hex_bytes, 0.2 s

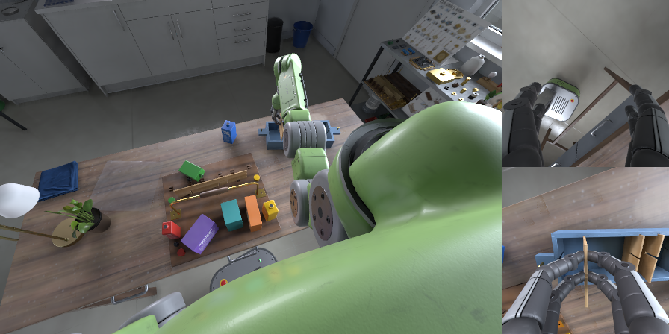R 140 649 624, 5 100 1, 100 -5 4, 0, tips 19 -6 146, 18 7 146, -18 7 146, -18 -6 145. L -533 644 -338, 0 100 0, -84 0 55, 126, tips 18 74 147, 18 -74 147, -18 -74 147, -18 74 147. Base. Head -30 60. Camera 769, 0 87 50, 100 0 0

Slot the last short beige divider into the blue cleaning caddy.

8018057FE800800800FFF800800800800800800800800800800800800800800800800800800000800800800800800800800800800800800800800800800800800
